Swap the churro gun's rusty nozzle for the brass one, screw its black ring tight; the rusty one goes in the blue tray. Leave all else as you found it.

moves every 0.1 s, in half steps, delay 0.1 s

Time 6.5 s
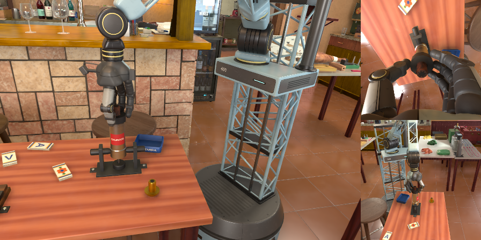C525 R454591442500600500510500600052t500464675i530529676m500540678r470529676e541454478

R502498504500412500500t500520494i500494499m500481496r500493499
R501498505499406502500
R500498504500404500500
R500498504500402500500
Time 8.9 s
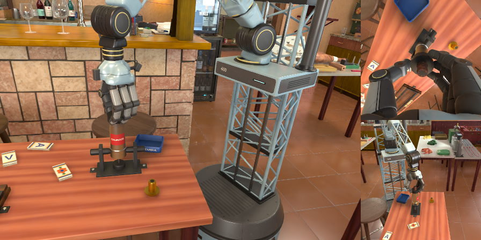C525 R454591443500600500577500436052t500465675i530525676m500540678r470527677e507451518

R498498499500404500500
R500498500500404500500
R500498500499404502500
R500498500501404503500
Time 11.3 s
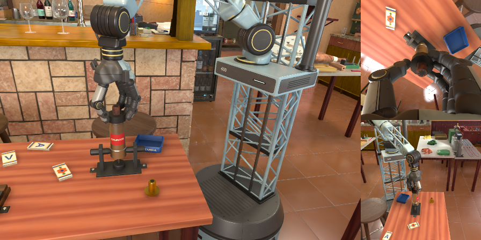C525 R454590442500600500565500576055t500463676i530525676m500541678r470527677e493461533

Rt500500499i500502500m500501500r500502500
R499500502500502500500t500498500i500504500m500504500r500505500
R499500502500506500500t500494500i500511501m500507500r500512501
R500498500500524500500t500490500i500515502m500508500r500517501
R500498500500546500500i500514501r500513501
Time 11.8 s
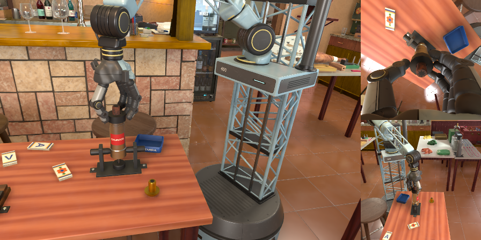C525 R454591442500600500567500574061t500460675i530530676m500544678r470532677e493461533

R503498499500570500500t500495501i500509501m500502500r500507501
R502500501500588500500t500499500m500499499
R502498501500596500500m500498499
R500498500500598500500t500501500m500497500
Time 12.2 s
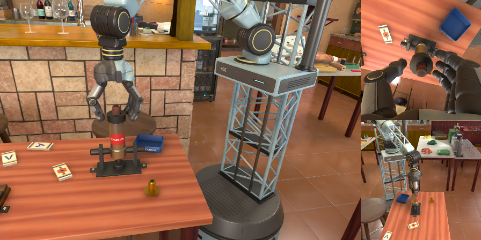C525 R454590442500600500593500536073t500452676i530544678m500549678r470545678e497457528

R500498500500596500500m500497500
R502498501500596500500
R502500501500596500500
R502500501500598500500
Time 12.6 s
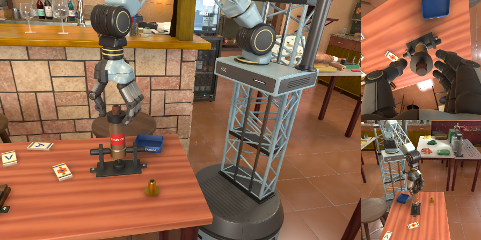C525 R454590442500600500594500467069t500453676i530544678m500546678r470545678e504453522

R500500500500598500500
R500498500500596500500
R500498500500596500500
R500500500500596500500
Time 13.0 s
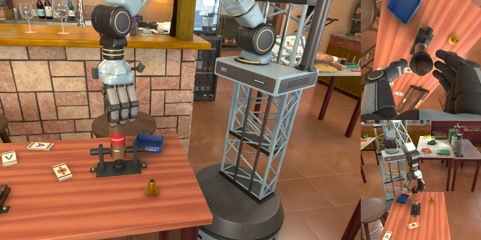C525 R454590442500600500550500413069t500453676i530544678m500545678r470545678e510450515

R500500500500596500500
R500500500500596500500
R500500500500596500500
R500500500500598500500
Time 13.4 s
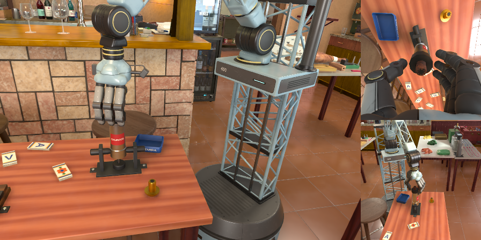C525 R454590442500600500482500402069t500453676i530544678m500545678r470545678e516448508

R500500500500598500500
R502498501500596500500
R500500500500596500500
R500500500500596500500
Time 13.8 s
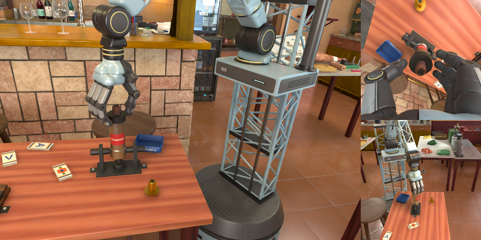C525 R454590442500600500422500437069t500453676i530544678m500545678r470545678e522448501

R500500500500596500500
R500500500500596500500
R500500500500596500500
R500500500500596500500
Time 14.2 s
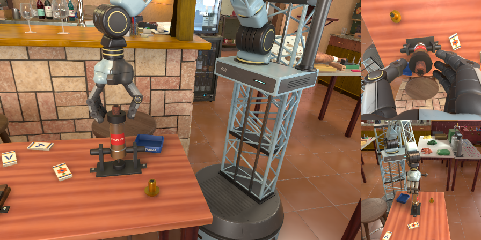C525 R454590443500600500400500502069t500453676i530544678m500545678r470545678e528448495

R500500500500598500500
R502500501500598500500
R501500498500596500500
R501500498500596500500
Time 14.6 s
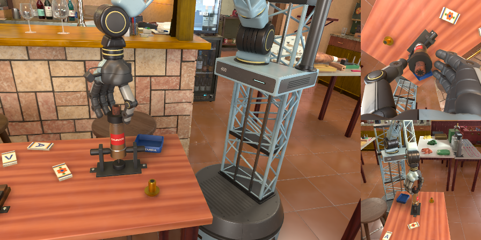C525 R454590442500600500426500567069t500453676i530544678m500545678r470545678e533450488

R500500500500596500500
R500500500500596500500
R499500502500596500500
R497502501500590500500
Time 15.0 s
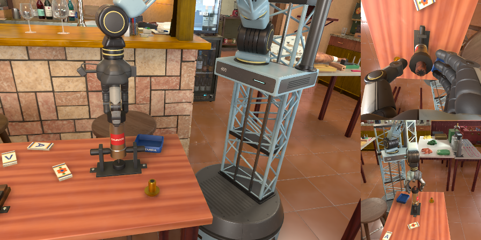C525 R454590442500600500487500599069t500453676i530544678m500545678r470545678e539452481

R498500499502558501500
hold
R502500501500502500500
hold
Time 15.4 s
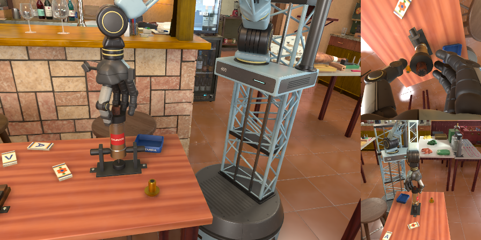C525 R454590442500600500530500595069t500453676i530544678m500545678r470545678e543454476

hold
Rt500502500i500498500m500498500r500498500
Rt500505500i500495500m500495500r500495500
R500500500500498500500t500508500i500491500m500492500r500491500
R500500500500494500500t500511500i500489500m500489500r500489500
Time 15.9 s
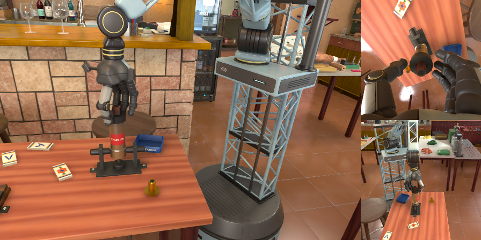C525 R454590442500600500529500596066t500455676i530543678m500544678r470543678e542454476

R500500500500476500500t500512500i500488500m500488500r500488500
R500498500500454500500t500501500i500501500m500500499r500500499
R500498500500430500500t500504498i500501499m500497499r500501499
R500500500500412500500t500510497i500500499m500494498r500500499
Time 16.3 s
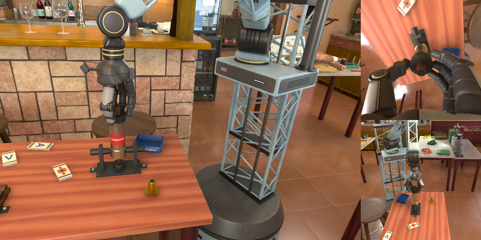C525 R454590442500600500513500599054t500461676i530531678m500539679r470532678e541453478

R502498501500404500500t500513497i500496499m500492499r500496499
R502498501500402500500t500514497i500494499m500489499r500493499
R501498503500402500500i500495499m500488498
R500498504500404500500t500513497i500495499m500487498r500495499
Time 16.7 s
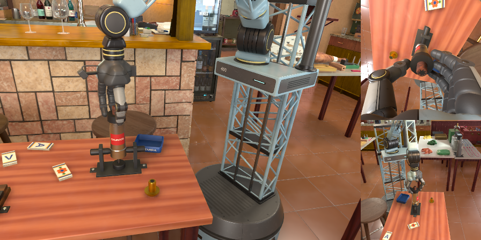C525 R455590442500600500448500586053t500463675i530531677m500540678r470531677e536451484

R500498504500404500500t500513497m500486498
R500498504500402500500
R500498504500402500500t500514497i500498500m500485498
R498498503498404499500
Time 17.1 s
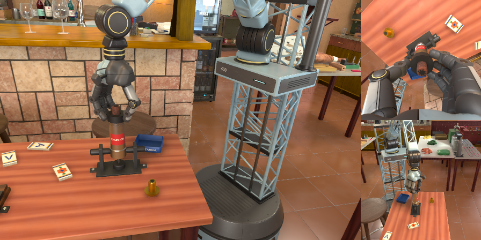C525 R455590442500600501405499531052t500464675i530527676m500539678r470527676e531449491

R497498505498404499500
R497498505500402500500
R498498503500402500500
R496498502501404498500
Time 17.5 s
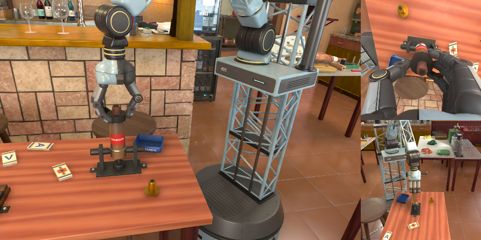C525 R455590443500600500407499462052t500464676i530527677m500539679r470527676e525447499

R496498502501404498500
R496498502500402500500
R496498502500402500500
R496498502500404500500
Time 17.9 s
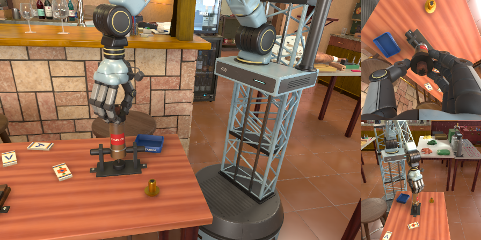C525 R455590443500600500454500411052t500464676i530527677m500539679r470527676e519448506

R497498501500404500500
R497498501500402500500
R497498501502402501500
R498498499502402501500
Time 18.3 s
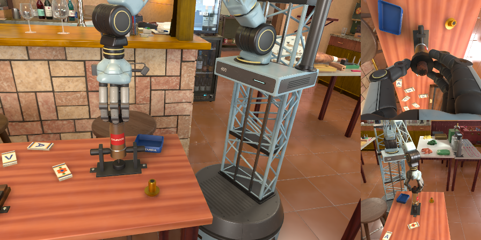C525 R454590443500600499523500403052t500464676i530527677m500540679r470527676e513449513

R498498499500404500500
R498498499501404498500
R498498499502402501500
R501498498502402501500
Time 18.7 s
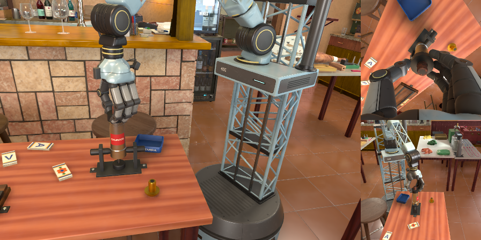C525 R454590443500600500581499441052t500464676i530527677m500540679r470527676e507451519

R501496498500404500500
R501496498500404500500
R503496499499402502500
R502494501499402502500
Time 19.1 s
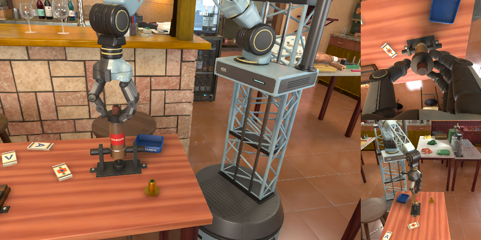C525 R454589442501600500600499507052t500464676i530527677m500540679r470527676e500455525

R502494501500402500500
R502496501500410500500
R502496501500442500500
hold
